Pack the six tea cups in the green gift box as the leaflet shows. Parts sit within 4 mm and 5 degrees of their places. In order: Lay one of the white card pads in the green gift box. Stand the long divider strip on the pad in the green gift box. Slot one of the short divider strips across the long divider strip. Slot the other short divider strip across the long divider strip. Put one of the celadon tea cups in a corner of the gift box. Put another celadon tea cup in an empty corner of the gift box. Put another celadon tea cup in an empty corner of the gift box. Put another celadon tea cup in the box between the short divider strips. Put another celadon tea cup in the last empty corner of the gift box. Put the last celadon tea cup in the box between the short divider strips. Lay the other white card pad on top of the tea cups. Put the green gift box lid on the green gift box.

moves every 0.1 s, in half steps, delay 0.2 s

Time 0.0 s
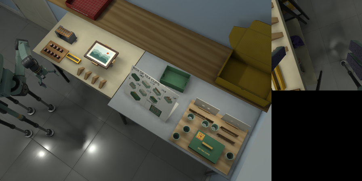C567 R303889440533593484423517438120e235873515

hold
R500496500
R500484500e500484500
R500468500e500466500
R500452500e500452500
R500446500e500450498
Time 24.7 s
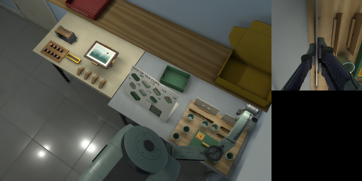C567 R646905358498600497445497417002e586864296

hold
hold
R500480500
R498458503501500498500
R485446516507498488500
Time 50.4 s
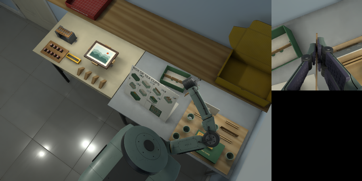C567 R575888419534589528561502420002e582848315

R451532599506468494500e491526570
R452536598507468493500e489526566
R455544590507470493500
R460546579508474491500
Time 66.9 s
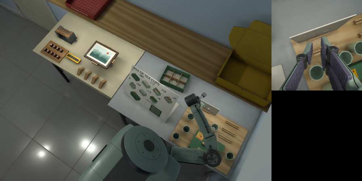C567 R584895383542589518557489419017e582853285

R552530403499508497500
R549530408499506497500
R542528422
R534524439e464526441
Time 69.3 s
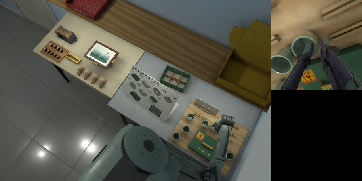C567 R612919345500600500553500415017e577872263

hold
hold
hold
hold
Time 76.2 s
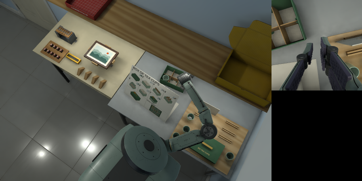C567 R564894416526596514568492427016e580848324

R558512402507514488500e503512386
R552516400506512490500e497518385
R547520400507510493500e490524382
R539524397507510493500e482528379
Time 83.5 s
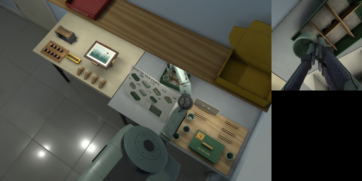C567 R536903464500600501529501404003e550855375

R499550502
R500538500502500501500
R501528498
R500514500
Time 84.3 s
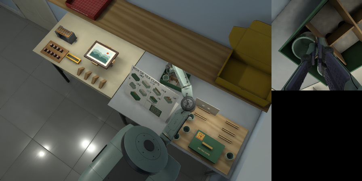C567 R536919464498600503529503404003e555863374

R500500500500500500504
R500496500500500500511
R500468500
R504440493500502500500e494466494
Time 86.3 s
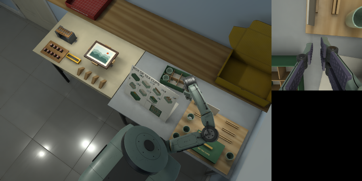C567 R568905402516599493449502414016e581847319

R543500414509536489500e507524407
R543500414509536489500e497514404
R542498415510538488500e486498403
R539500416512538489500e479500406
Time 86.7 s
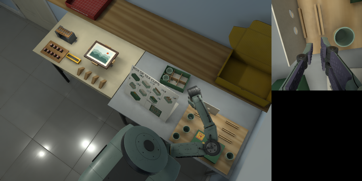C567 R576905384522597494429512431016e582849299

R539500416512536489500e475502406
R538502418512534489500e470504410
R539500420512536489500e466504412
R538500418514536490500e461510416
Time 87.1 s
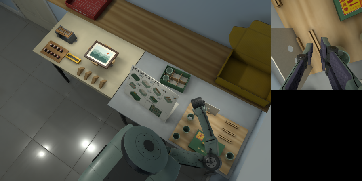C567 R585905366529596496415524453016e578849279

R538500418514536490500e458514414
R538502418515536491500e454518416
R538502418515536491500e450518418
R537500419515534491500
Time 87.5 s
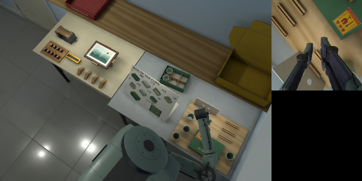C567 R593905350535594497408534478016e570851261

R535500418516534489500
R535500418516536489500
R535500418515536491500e442522442
R536500421515534491500e442522446
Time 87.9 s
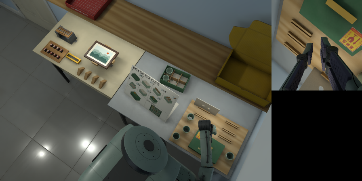C567 R600905333541591499409541506016e560856245

R536500421515534491500e442526449
R532500428515530491500e447528457
R525500442513524491500
R518502457509518494500
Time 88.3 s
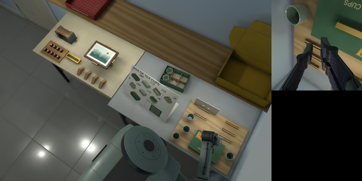C567 R608905316547588498417545533016e548862233

R508502479504510498500
R504500493
hold
hold
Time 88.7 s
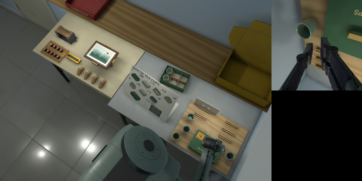C567 R612905307550587498424545547016e541866228

R509508496500500512500
R519518488501500524500
R529526485502500534500
R532528483503500537500
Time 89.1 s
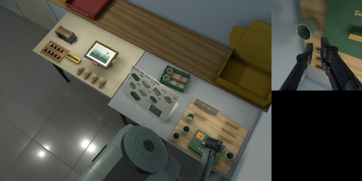C567 R613906306546589498422541547016e542866229

R534526484501500539500
R532526483501500539500
R525526487501500532500e538502529
R517526492501500524500
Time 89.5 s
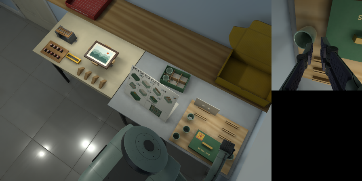C567 R619912303520598499414518547016e550868233

R508528495500500519500
R504530498499500516500
R503522499
hold
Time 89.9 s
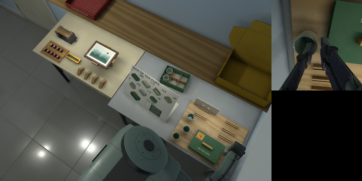C567 R622917301503600500412502547016e556869238

R500500500
R500498500500500500484
R500500500
hold
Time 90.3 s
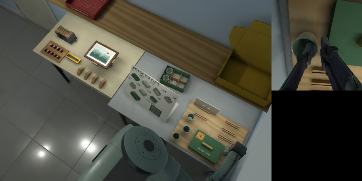C567 R623919301500600500412500547016e558870239

hold
hold
hold
R500496500
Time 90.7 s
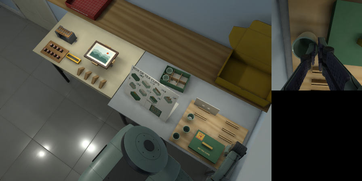C567 R623919301500600500412500547005e558871239

R500482500
R497466505500498500500
R483450527500488500500e505470510
R467444555500478500500e513464520
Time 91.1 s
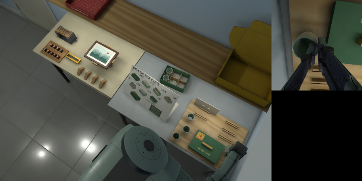C567 R623917301500600500412500547004e558870239

R454452580500472500500e521470527
R446464593500470500500e526482530
R442476596500468500500e530486535
R440480599500468500500e534488540
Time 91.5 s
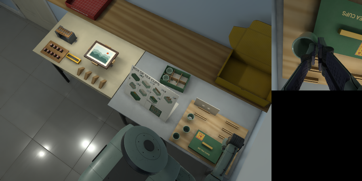C567 R616907313500600500406500533004e560864243

R439484601502470501500e537488547
R438486598501470503500e538486552
R438488598501470503500e538484560
R439490596500472500500e536482563
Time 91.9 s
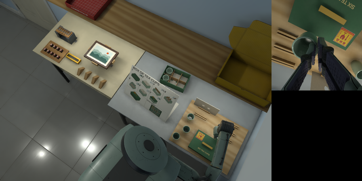C567 R603903334500600500401500512004e567861251

R436490597503474499500e535486567
R436490597502474501500e536486575
R435492596502476501500e532484580
R433492595500476500500e529484585
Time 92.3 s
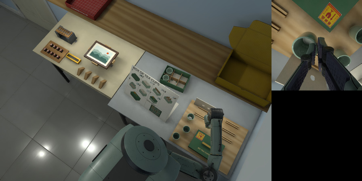C567 R590901354500600500400500492004e575857264

R428490592500476500500e525484587
R427490589502478501500e520484591
R431492594502480501500e516484598
R439492596502480501500e510486604
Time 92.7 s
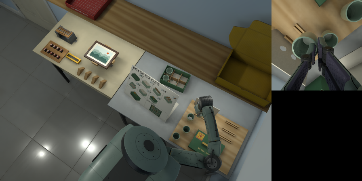C567 R576899373500600499403500475004e581854282

R451494607500482500500e506490613
R464496610501484498500e501494614
R475498614503484499500e493496612
R481500616503484499500e486500612
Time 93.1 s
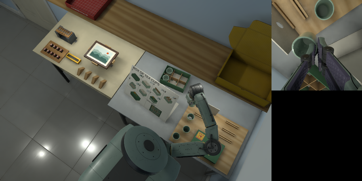C567 R564898393500600499407499462004e583851304

R487500617503488499500e479504612
R489500618503490499500e473506610
R493502619501490498500e465508611
R494502614501492498500e459510606
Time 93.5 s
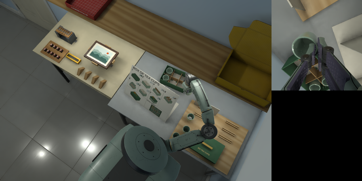C567 R560898417500600499412499453004e581851327

R495502613503494499500e452512602
R495502606503496499500e446512596
R498502582e453510574
R500502557501498498500e463506550
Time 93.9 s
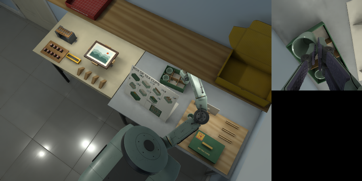C567 R558898441499600499414499448004e572853350

R502502530
hold
hold
hold
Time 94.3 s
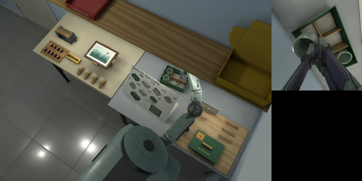C567 R558898451500600499415499447004e564854363

hold
hold
R502524501501500498500
R502548501
R500566500502500497500
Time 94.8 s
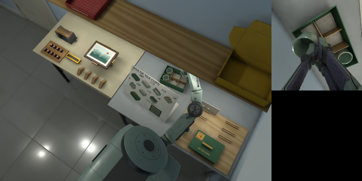C567 R558898451500600500415500447004e564854363

R501568498
R501560498502500497500e514522490
R500550500e509516494
R499536502e505512496
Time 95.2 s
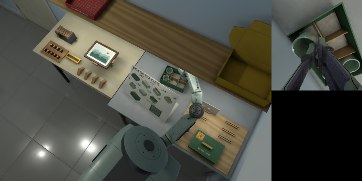C567 R558910451502600501415502447004e567860361

R500528500
R500518500
hold
hold
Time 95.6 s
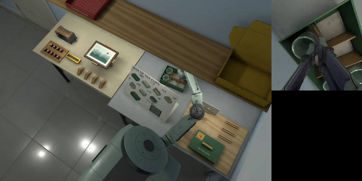C567 R558919451503600501415503447004e568863361

R500500500500500500510
R500500500500500500504
R500494500500500500510
R500466500
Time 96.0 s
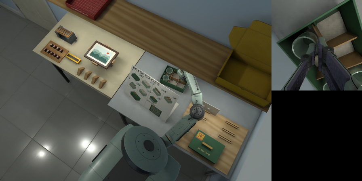C567 R558919451503600501415503447006e568863361

R503438495502504501500
R512436463506516499500e521462456
R522456424508530495500e544460416
R527476401509538496500e553466394
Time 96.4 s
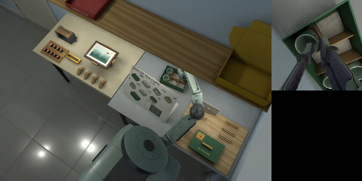C567 R558913451503600502415503448016e568861360

R528486397509540496500e548474386
R524492395508540498500e541480386
R521494392507540500500e531480387
R516496392507542500500e526486388
